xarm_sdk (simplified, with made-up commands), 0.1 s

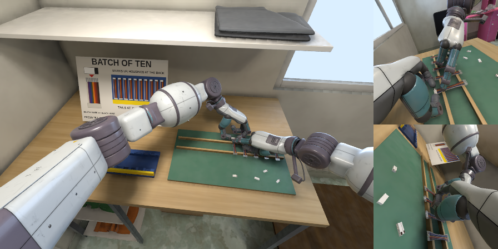R 661 -281 18, 45 0 -89, 49 83 25, 0, tips 44 96 117, 40 137 150, 8 49 80. L 715 -209 13, -33 -4 -94, 3 100 -5, 9, tips 24 -37 133, 26 -80 135, 8 -54 92. Base. Head 0 46. Camera 199 0 631, 70 0 -71, 0 -100 0
right.set_servo_cartesian([661.1, -281.5, 17.8, 164.2, 22.1, 143.2])
right.set_gripper_position(0)
right.move_thumb(44.5, 95.9, 117.1)
right.move_index(39.5, 136.9, 149.6)
right.move_middle(7.7, 49.4, 80.4)
left.set_servo_cartesian([714.7, -209.0, 12.6, -176.8, -19.0, 177.0])
left.set_gripper_position(67)
left.move_thumb(24.3, -37.1, 133.2)
left.move_index(26.0, -79.5, 135.5)
left.move_middle(8.2, -54.3, 92.4)
base.move(0.0, 0.0, 0.0)
head.move(-0.1, 45.7)

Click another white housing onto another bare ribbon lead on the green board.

right.set_servo_cartesian([660.6, -284.1, -0.6, 169.3, 22.8, 144.9])
right.move_thumb(44.5, 96.3, 117.6)
right.move_index(45.0, 120.5, 154.6)
right.move_middle(7.7, 49.4, 80.3)
left.set_servo_cartesian([716.7, -209.0, 10.6, -176.8, -19.1, 177.0])
left.set_gripper_position(60)
left.move_thumb(24.3, -36.0, 133.1)
left.move_index(26.9, -74.5, 135.5)
left.move_middle(8.1, -53.9, 92.2)
base.move(0.0, 0.1, 0.0)
